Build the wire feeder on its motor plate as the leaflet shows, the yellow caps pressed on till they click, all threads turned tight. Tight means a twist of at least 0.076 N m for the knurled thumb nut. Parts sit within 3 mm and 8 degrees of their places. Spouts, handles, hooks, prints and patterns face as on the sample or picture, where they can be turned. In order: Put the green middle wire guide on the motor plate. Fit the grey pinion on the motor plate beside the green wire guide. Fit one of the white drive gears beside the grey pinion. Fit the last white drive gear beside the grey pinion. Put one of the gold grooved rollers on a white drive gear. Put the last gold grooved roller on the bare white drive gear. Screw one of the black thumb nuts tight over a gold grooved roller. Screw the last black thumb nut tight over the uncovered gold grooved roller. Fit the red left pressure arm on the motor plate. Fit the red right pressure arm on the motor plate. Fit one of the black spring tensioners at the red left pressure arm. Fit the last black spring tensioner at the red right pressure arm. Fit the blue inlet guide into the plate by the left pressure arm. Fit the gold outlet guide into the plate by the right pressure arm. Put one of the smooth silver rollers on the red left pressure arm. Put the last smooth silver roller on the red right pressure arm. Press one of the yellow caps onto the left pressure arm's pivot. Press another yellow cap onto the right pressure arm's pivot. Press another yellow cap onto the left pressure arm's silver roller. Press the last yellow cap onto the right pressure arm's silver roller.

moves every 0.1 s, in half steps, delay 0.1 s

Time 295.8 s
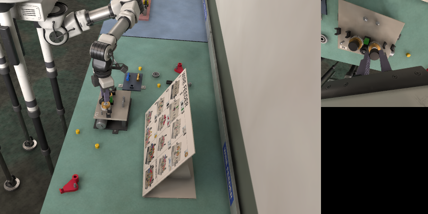C544 R462723494501600501548500412025e485660581

R500500500
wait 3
R501502502
R501504502
R500504500498500501500
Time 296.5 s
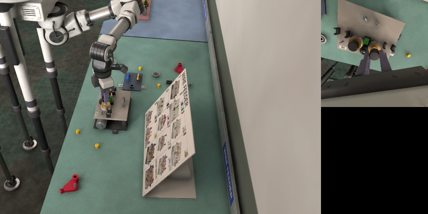C544 R462724494501600501548500412025e485660581

R502506499
R502510499
R500512500
R498512501
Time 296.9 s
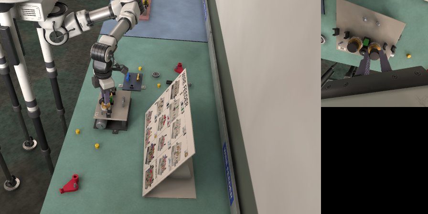C544 R462725494500600500548499412025e485661581

R500512500
R502510499
R500500500
hold
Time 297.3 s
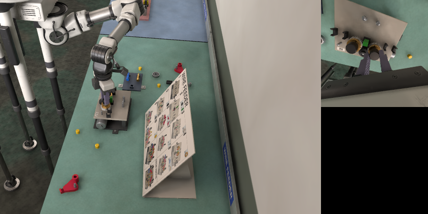C544 R462726494500600500548500412025e485662581

hold
hold
hold
hold
R500500500501546498500
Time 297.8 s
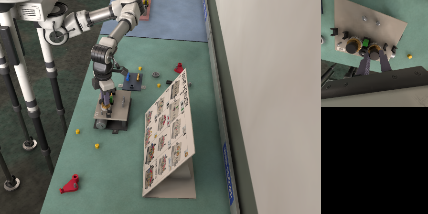C544 R462726494500600500548500412025e485662581

R500500500501592498500
R500500500502610499500
R500500500502612499500
R500500500502612499500e510538497
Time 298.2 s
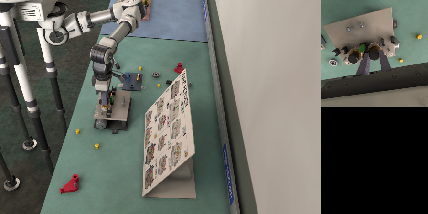C544 R462726494501600500487500401025e486665581

R500500500502612499500
R500500500502612499500
R500500500502612499500
R500500500504612499500
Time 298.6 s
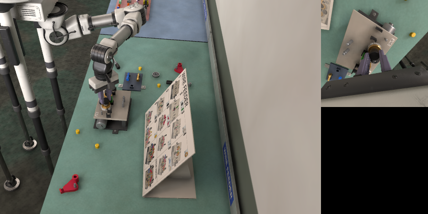C544 R462726494500600499419500442025e488673581

R500500500503612497500
R500500500501612498500
R500500500502614499500e505528496
R500502500502614499500
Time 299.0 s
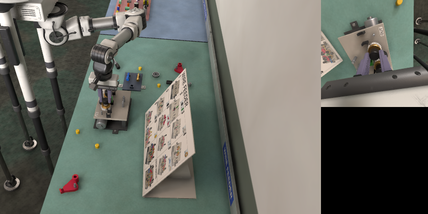C544 R462726494500600500402500520025e489678580

R500502500501612498500e501504498
R498502501502612499500e499484504
R498502501502612499500
R498502501502612499500
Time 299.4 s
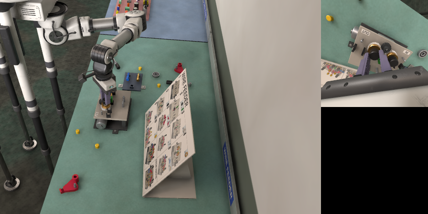C544 R462726494501600500448500586025e489679579

R498502501502612499500e501508498
R498502501502612499500e499486502
R498502501502612499500
R499502502502612499500
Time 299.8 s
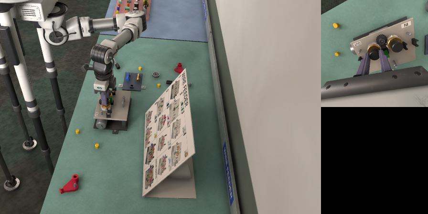C544 R462726494501600499527501596025e489680579

R501502502502614499500
R501502502504614499500e499486496
R500502500503612497500e498474501
R501502502503612497500
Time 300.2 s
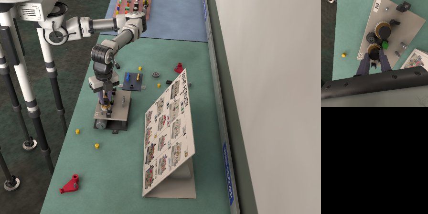C544 R462726494500600499589500545025e489681579

R501502502503604497500
R501502502501566498500
R501502502501526498500
hold
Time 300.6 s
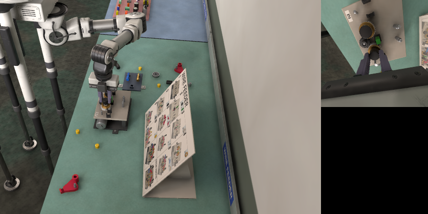C544 R462727494500600499599500486025e489681579

hold
R500500500500500500500
hold
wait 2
R501500502499494498510
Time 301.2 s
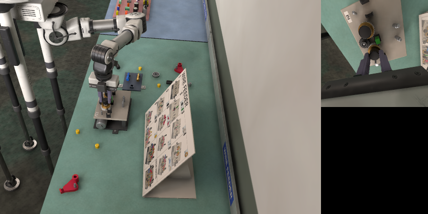C544 R462727494500600499599500486025e489681579

R501502502501482498506
R501500502502446499500
R501500502500410500500
R501500502499390498500
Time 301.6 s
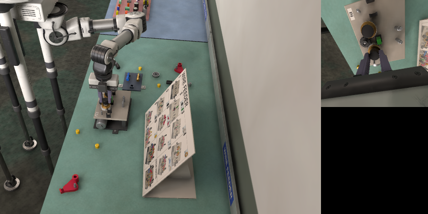C544 R462727494500600500600500504025e489680579

R500498500499386498500
R500498500500386500500
R500500500498388501500
R500500500498388501500
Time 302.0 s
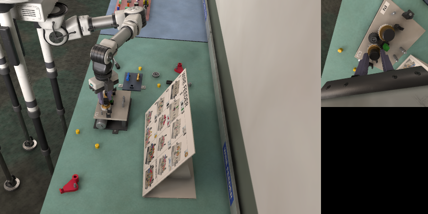C544 R462726494500600500558500582031e488673580

R500498500498388501500
R500498500500386500500
R500500500500386500500
R500500500498388501500
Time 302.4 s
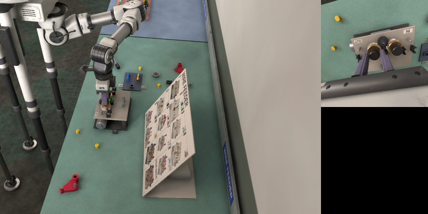C544 R462726494501600500479500598031e486666581

R500498500498388499500
R500498500498386501500
R500498500498386501500e492478500
R500498500500386500500e502504499
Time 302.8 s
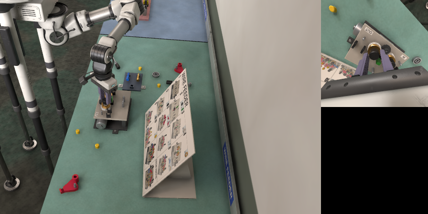C544 R462726494501600500420501559031e485660581

R500500500500388500500
R500500500498388501500e500500500
R500498500498386499500e501502502
R500498500498386501500
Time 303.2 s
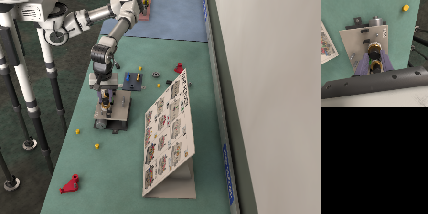C544 R462726494501600500404500471031e484660581

R500500500500388500500e502504499
R500498500500388500500e502504499
R500500500498388501500e502506499
R500500500498386499500e501502502
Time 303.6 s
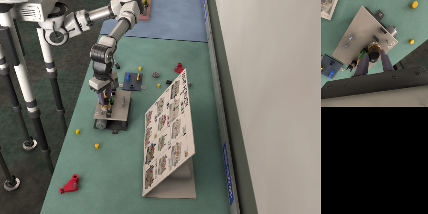C544 R462726494500600500457500410031e484660581

R500500500500386500500
R500498500500386500500e502504499
R500498500498388501500
R500500500498388501500e494484502
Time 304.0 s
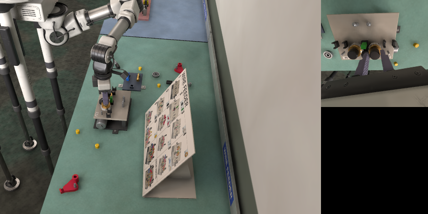C544 R462725494501600500528500404031e484659581

R500500500500394500500
R500498500500432500500
R500500500500474500500
hold
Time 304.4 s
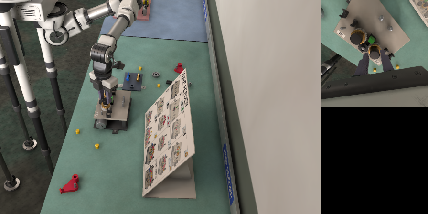C544 R462725494501600500584500445031e482655581

R500500500
R500500500500502500490
R500500500500506500500
R500500500500516500500
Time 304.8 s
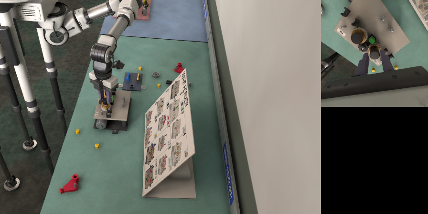C544 R462725494501600500583499444031e483655581

R500500500500552500500
R498500501502590499500e513534503
R498500501502610499500
R498500501502612499494
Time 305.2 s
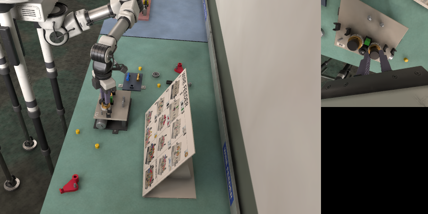C544 R462725494501600500541500409024e485660581

R498500501500612500500
R499500502502614501500e512542499
R499500502502614501500
R499500502502614501500
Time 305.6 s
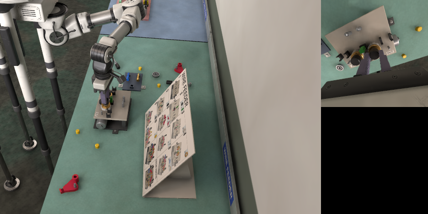C544 R462725494501600499470500405024e486666581

R499500502502614499500
R499500502504614499500
R499500502504614499500
R499502502504612499500e507530494
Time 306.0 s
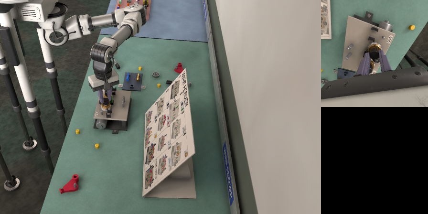C544 R462725494501600499409500458024e488673581

R499502502504612499500
R499502502504614499500
R499502502501614498500
R501502502501614498500e499490502
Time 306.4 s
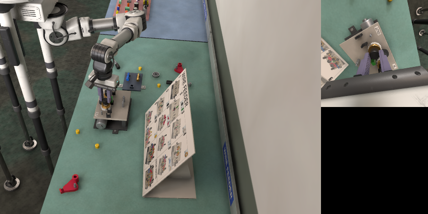C544 R462725494500600499412500548024e489680579

R501502502501614498500
R501502502501614498500
R501502502502614499500e501508498
R501502502502614499500e499486502
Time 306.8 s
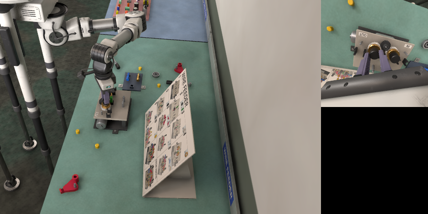C544 R462725494500600500466500594024e489680579

R501502502502612499500
R501502502502612499500
R501502502502614499500e501510498
R501502502502614499500e498486501
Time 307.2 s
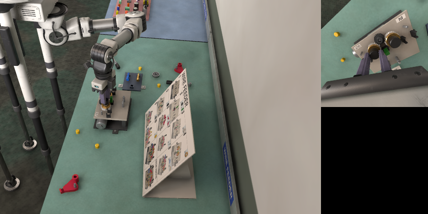C544 R462725494500600500546500589024e489680579

R501502502502614499500
R501502502502614499500
R501502502501614498500
R500502500501606498500
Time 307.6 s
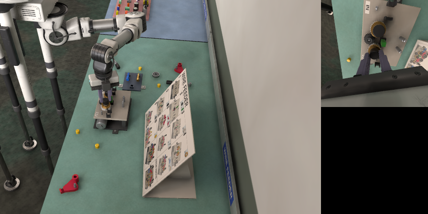C544 R462725494500600499597500525024e489681579

R500502500501566498500
R500502500501524498500
R500502500501504498500
hold
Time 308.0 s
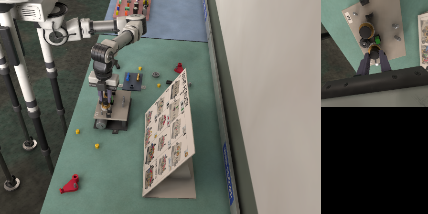C544 R462725494500600499599500485024e489683579

R500502500501500498510
R498502501499494498506
R498502501499484498500
R500502500500448500500
R500500500500410500500
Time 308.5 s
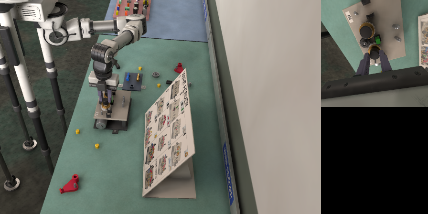C544 R462726494500600499599500490033e489683579

R500498500499390498500
R500498500499386498500
R500500500500386500500
R500500500498386501500
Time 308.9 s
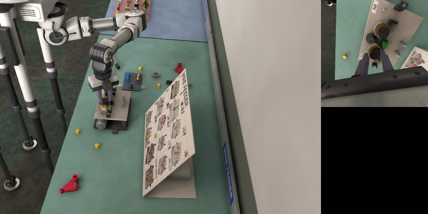C544 R462726494501600500575499567030e489677579

R500500500498386501500
R500500500498388501500
R502500499498388501500
R500500500498386501500
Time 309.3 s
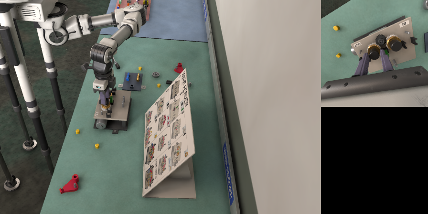C544 R462726494501600500512500599030e488672580

R500500500500386500500
R500500500500388500500
R500500500498388501500
R500500500498386501500
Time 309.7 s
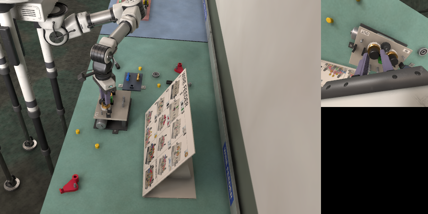C544 R462726494501600500435500576030e486665581

R500500500498386501500
R500500500498388501500e498496501
R500498500499388498500e502504499
R500500500500386500500e499496498
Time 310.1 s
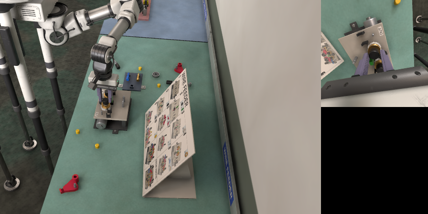C544 R462726494500600500400500493030e484660581

R500500500498386501500e500502500
R500500500498386501500
R500500500500388500500e500500500
R500500500500388500500e501504498
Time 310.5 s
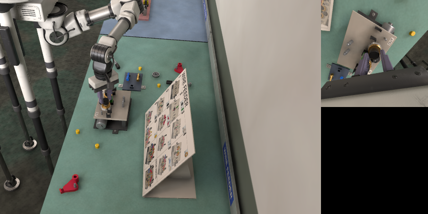C544 R462726494500600500430500428030e484659581

R499500498498388499500e500502500
R500500500498386499500e502506499
R500500500500386500500
R500500500500386500500e493478498
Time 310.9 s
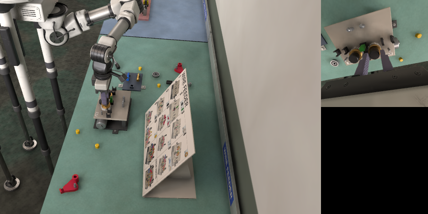C544 R462726494501600499516499401030e484659581

R500500500498386501500e490476503
R498500501498394501500e499498502
R500500500500434500500e504510499
R500500500500476500500
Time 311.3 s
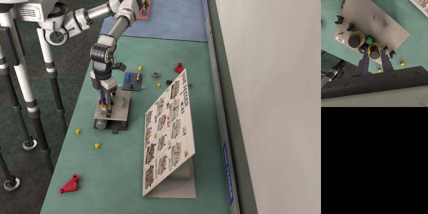C544 R462726494501600500581499441030e484657581

hold
hold
R500500500500504500491
R500500500500516500500
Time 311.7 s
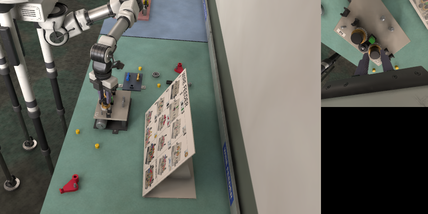C544 R462726494501600500583499444030e484658581

R500500500500552500500
R498500501502590499500
R498500501502610499494
R498500501502614501500e513542496
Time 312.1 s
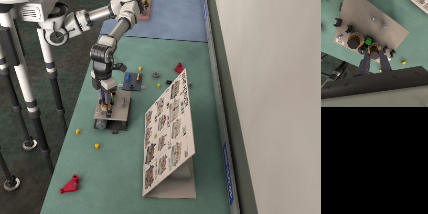C544 R462726494501600500550499413024e485662581

R498500501502616501500
R498502501502614501500
R498502501502614499500
R498502501504614499500
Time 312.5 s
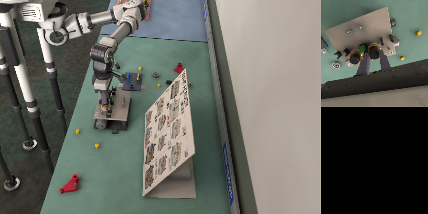C544 R462726494501600499469499405024e487670581

R498502501504614499500e507532490
R498502501504614499500
R498502501504614499500
R498502501504614499500
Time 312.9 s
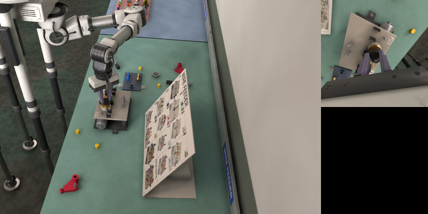C544 R462726494501600499414500450024e488675580

R498502501502614499500
R498502501502614499500
R498502501502612499500e500494500
R498502501502612499500
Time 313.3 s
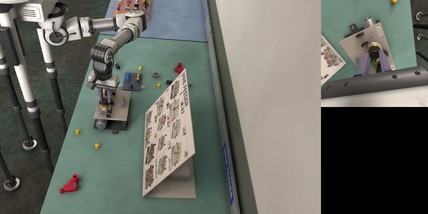C544 R462726494500600500405500530024e489680579

R498502501502614499500
R498502501502614499500e502508499
R498502501502614499500e499484502
R498502501502614499500
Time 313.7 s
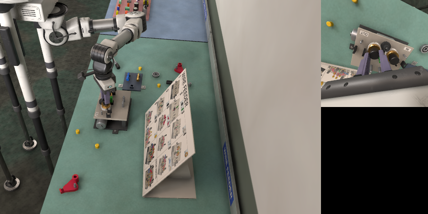C544 R462726494500600500457501590024e489680579

R498502501502614499500
R498502501502614499500e501508498
R498502501502614499500e498486501
R498502501502614499500
